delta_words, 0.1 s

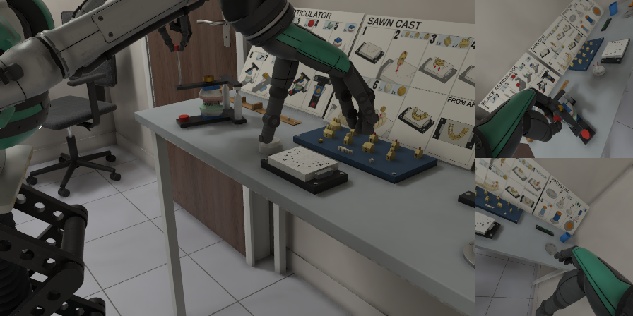R 84 201 556, 1 100 0, 97 -1 25, 96, tips 15 -12 123, 21 106 124, 4 106 125, -13 107 122, -28 104 102. L -167 212 1249, 6 100 -1, -100 6 -7, 5, tips 16 -36 124, 25 -58 126, 6 -54 125, -10 -43 57, -22 -42 51. Base. Camera 428, -2 39 92, 100 5 0

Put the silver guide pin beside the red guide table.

R right 0t500500500 L down 2 away 1 close 5t503493498i498509497m500500500r500500499l500500500 B500500500
